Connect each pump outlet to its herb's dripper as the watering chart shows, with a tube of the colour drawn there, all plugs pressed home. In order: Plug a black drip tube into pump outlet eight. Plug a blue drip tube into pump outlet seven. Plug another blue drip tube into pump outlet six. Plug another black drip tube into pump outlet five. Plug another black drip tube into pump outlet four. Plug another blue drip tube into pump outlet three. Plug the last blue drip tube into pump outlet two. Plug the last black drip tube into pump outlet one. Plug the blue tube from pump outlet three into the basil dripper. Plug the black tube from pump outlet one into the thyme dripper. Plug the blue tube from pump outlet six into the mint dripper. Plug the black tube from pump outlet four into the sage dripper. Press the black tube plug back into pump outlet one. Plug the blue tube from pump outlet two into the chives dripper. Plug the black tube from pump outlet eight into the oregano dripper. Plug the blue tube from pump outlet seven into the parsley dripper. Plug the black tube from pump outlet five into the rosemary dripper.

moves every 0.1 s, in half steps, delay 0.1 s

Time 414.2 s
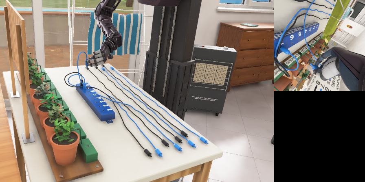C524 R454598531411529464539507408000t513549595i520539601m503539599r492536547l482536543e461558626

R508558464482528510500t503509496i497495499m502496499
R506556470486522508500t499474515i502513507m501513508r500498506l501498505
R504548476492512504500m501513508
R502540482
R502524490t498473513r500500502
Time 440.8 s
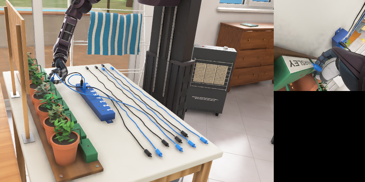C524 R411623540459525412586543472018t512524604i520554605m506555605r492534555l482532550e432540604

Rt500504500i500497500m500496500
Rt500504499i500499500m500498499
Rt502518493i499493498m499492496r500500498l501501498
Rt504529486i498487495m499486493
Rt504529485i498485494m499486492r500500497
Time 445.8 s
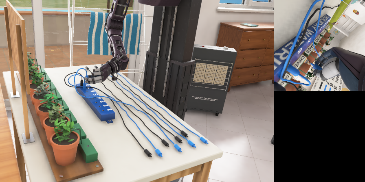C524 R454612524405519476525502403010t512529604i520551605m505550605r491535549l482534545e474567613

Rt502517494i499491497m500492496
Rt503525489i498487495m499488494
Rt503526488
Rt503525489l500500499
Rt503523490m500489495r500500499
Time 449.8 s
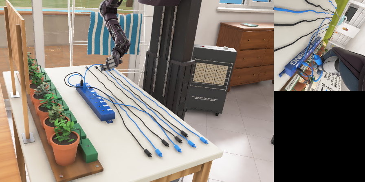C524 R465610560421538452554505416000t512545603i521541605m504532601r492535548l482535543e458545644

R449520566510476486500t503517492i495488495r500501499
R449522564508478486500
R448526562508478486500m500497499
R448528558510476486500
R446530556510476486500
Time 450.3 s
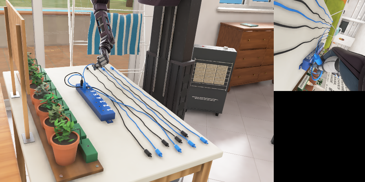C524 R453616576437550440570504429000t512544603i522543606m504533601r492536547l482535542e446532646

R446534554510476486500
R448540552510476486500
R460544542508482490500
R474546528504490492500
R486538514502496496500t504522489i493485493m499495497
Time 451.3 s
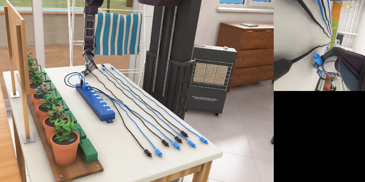C524 R439631590457561434583500445000t512544603i518545606m504532601r492536547l482535542e442537638

hold
hold
Rt503521490i496483493
Rt504525487i494482492m499495497
Rt505529483i493480490m499493495
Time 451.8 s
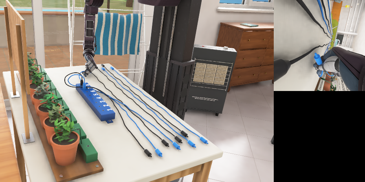C524 R440631590456561434583500445000t512543604i521544606m504532601r492536547l482535542e442537638

Rt505531480i493479489m499492494
Rt504523487i494485493m500497497r500500501l500500501
R498502500t501500498i499499498m501511502r500499503l501498504
Rt501481501i500512500m501521504r500498507l501497505
Rt500475502i499512500m501524504r500499505l501498505
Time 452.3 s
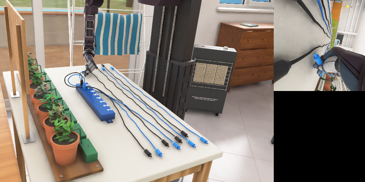C524 R440631590457561434583499445000t512546602i521542605m504534601r492536548l482535544e442537638

Rt500473504i499516501m501522506
Rt499482503i500510501m501514504r500500502l500500502
R502500498i500507501
Ri500504500l500500501
Rr500500501l500500501
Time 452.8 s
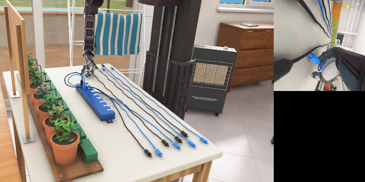C524 R439631590456561434583500445023t513521604i520557605m506557605r492534554l482533549e442537638

Ri500502500r500500501
hold
R502502498
Ri500499500
R500502498
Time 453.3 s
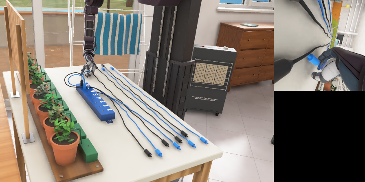C524 R440632590457561434583500445025t513521604i519559605m506557605r492534555l482533550e443537638

R500502498i501499500
hold
R500498498
R500492498
R500478498i501499500
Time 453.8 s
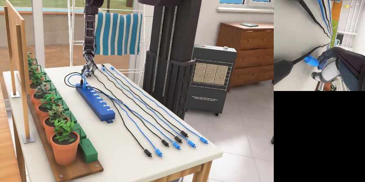C524 R440632590457561434583499445024t513521604i520558605m506557605r492534555l482533550e443537638

R500466498i500499500
R498454498502506500500
R498444494504514498500
R496440492506520496500
R494438492504522494500
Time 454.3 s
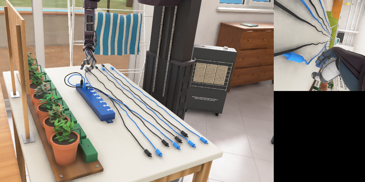C524 R439623590454563437581500441024t513521604i520557605m506557605r492534555l482533550e440528643

R494444492504520494500
R496452492504518496500
R498470494
hold
R500496498500500500500
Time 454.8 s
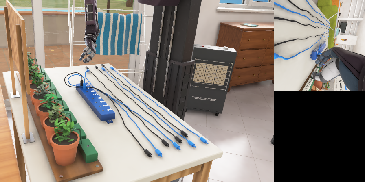C524 R437610589447567448570500429024t513521604i520557605m506557605r492534555l482533550e439516649

hold
hold
hold
hold
R502500498
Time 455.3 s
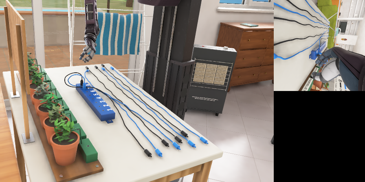C524 R437610589447567448570500429024t513521604i520557605m506557605r492534555l482533550e439516649

hold
hold
hold
hold
hold
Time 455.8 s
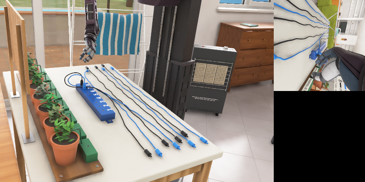C524 R437610589447567448570500429024t513521604i520557605m506557605r492534555l482533550e439516649

hold
hold
hold
hold
hold
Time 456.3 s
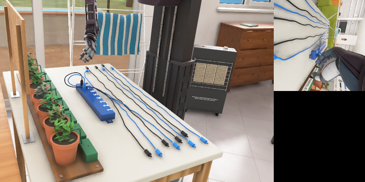C524 R437610589447567448570500429024t513521604i520557605m506557605r492534555l482533550e439516649

R500502498506502504500t499502500i500498500m500498500
R502504500514502508500t500505499m500497499
R502506502522500512500t501519495i499491498m499491497r500500498l500501498
R504506502528500514500t501507498i499497499m499497499r499500500l500501500
R504504502528500512500t502517494i499491497m499492497r500500499l500500498
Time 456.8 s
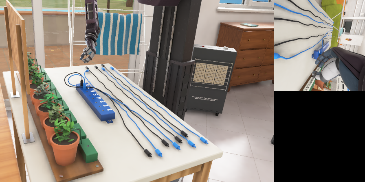C524 R437611589443569455570512429008t513531602i520552604m505551603r492534554l482533549e439515650

R504502502526502510500t499490503i500504501m500504502r500500501l500500501
R504502500524502508500
R504504498522502506500i501506502
R504504498522500506500
R502502498522502506500
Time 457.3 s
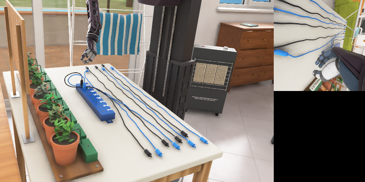C524 R438612591437572470567530432016t513525604i520554605m505554605r492534555l482533550e439515650

R502502498528502504500
R502504500532502502500
R502506502536502496500
R502508504538500490500
R502506502534498482500
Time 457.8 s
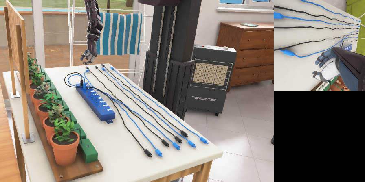C524 R438613591435575488565547441019t513523605i520554605m505554605r492534555l482533550e435515646

R500504504530494474500
R500504504526492470500
R502504502520490468500
R500502502516490468500
R500502504512490468500
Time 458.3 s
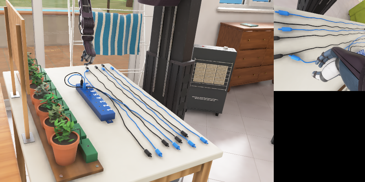C524 R438615593455589506580543458019t513523605i520554605m505554605r492534555l482533550e429513637

R498504504510488468500e480494466
R498506504508486468500
R496508504508484466500
R498508506506482464500
R500510506504482464500
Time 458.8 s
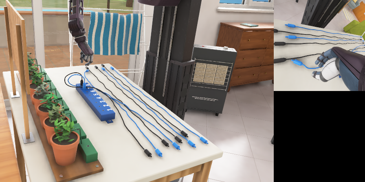C524 R438617595477597509592525470019t513523605i520554605m505554605r492534555l482533550e426513631

R502510506504480466500
R502510508504482470500
R502510508502484474500
R502514510500490484500
R504518514500494490500
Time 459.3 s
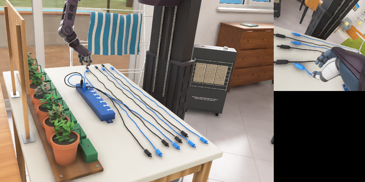C524 R439620597505599510599497487019t513523605i520554605m505554605r492534555l482533550e425521623

R504512512
hold
R502500500
hold
hold
R502506514492500502500t500501500
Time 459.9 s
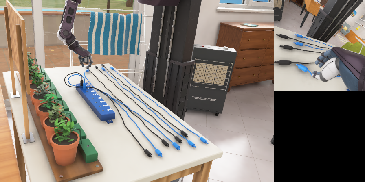C524 R439622599507599511599494488019t513523605i520554605m505554605r492534555l482533550e426523623

R504512530482500502500
R506522542474502504500
R504528540472502504500
R502530528478502504500
R500530514488500502500
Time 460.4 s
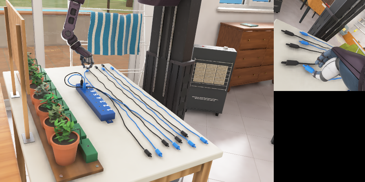C524 R440626605506600495599494488018t513524605i520554605m505554605r492534555l482533550e429524629

R502524502
R502518498
hold
hold
hold
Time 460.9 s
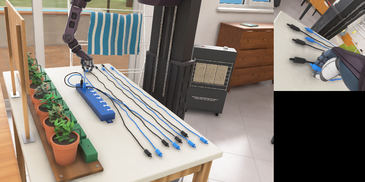C524 R440632607505599490599494489018t513524605i520554605m505554605r492534555l482533550e431528629

Rt500504500i500496500m500496500
Rt501511497i499495499m500495498
R502500500t500503500i500496500m500496500
Rt501514495i499494498m500494497r500500499l500500499
Rt503527488i498487495m500487494r500500497l500500498
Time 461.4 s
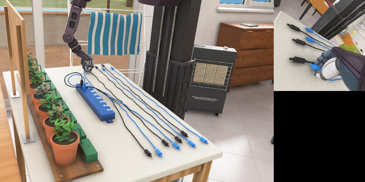C524 R440632607505599490599494489011t513528604i520552605m505552605r492534555l482533550e431528629

Rt505535480i497482492m499483491l501500498
Rt504532483i497484493m499484492l501500498
Rt504529485i497485494m497485493r500500498l501501498
Rt503525488i497487495m496487494r500500498l500500498
Rt502520492i498490497m497489496r500500498l500500498
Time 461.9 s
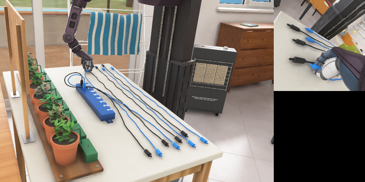C524 R440632607505599490599494489008t513530604i520550605m508551605r492534552l483533547e431528629

R500498498t502515495i498492498m500491497r500500498l500500498
R500494498t501512496i498494498m499493497r500500498
R500486496t501509498i499495499m499494498r500500498l500501498
R502476496t501507498i499496499m500495498r500501498
R502466494t501506499m500496499r499501499
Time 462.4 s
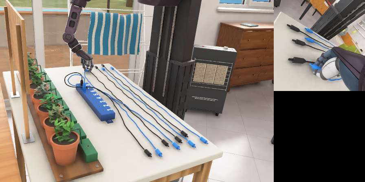C524 R440630607505599490599494489010t512529604i520551606m505551606r492534548l482534544e431526630

R502458494t500505499i500497499m500497499r499501501l500500501
R502452492498500500500t500504499r500500502l500499502
R500452492i500498499m500498499r500500503l500499503
R500458492t500504499r500499503
R500474496i500499500l501500502
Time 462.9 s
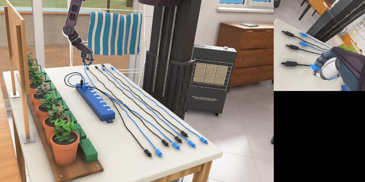C524 R439619606504599489599494489011t512528605i520550605m506551606r492535550l482534546e430518636

Rt501503499r500500502l501500502
Rr500500502
R502500498
hold
Rr500500501
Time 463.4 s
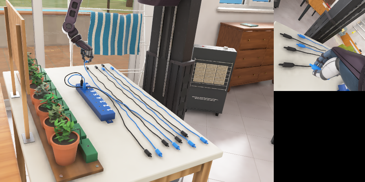C524 R439617605505599489599494489011t513527605i520551606m506551606r492534553l482533548e430517636

Rl500500501
hold
R502496498t500505499i499498499
R502474494500502502500t501511497i499495498m499495498
R502446486498504506500t502519493i498491497m499491496r500500498l500500498
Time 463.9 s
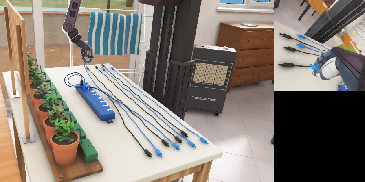C524 R440617605505599489599494489011t513527605i520551606m506551606r492534554l482533549e430517636

R502418476494504510500t503525489i498488495m499488494
R502400464492504514500t503524490r500500498
R500398444490506516500t502523490r500500498l501501498
R501410424488508518500m499488494r500500498
R503436406484510522500r500500498l500500498
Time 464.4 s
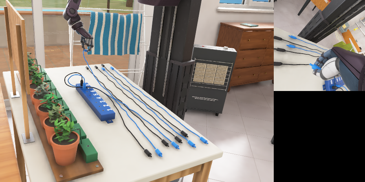C524 R439597598495599484599503485008t513529604i520550605m505550605r492534552l482534547e432504646

R505460394480512526500
R509482394478514528500t503522491i498489496m500489495r500500498l500500498
R515494402474514528500
R519500418474516526500
R521502430474516524500t502520492i498490496r500501499l500501499
